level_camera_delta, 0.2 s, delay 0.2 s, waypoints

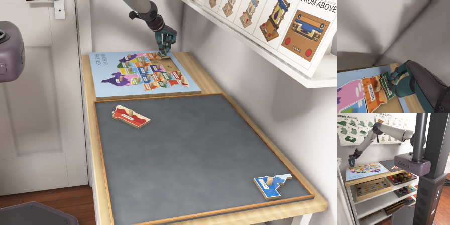R 11 468 1378, 12 99 9, 54 -14 83, 4, tips 15 36 124, 23 55 125, 6 56 125, -10 42 56, -22 42 51. Base. Camera 511, 3 49 87, 100 -6 0

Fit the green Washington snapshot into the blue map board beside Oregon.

R498507499500500500496t500508498i499496499m500496498r500499501l500500500 B500500500
